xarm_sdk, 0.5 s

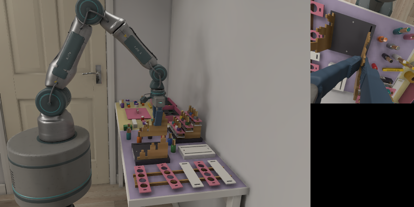R 443 -205 902, 1 -1 -100, 38 93 0, 4. Base. Camera -150 -1065 1305, 54 80 -28, 83 -55 3
arm.set_servo_cartesian([443.4, -204.6, 901.6, -179.9, 0.7, 158.0])
arm.set_gripper_position(39)
base.move(0.0, 0.0, 0.0)

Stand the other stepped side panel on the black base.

arm.set_servo_cartesian([418.3, -184.9, 864.0, -180.0, 0.2, 157.9])
arm.set_gripper_position(0)
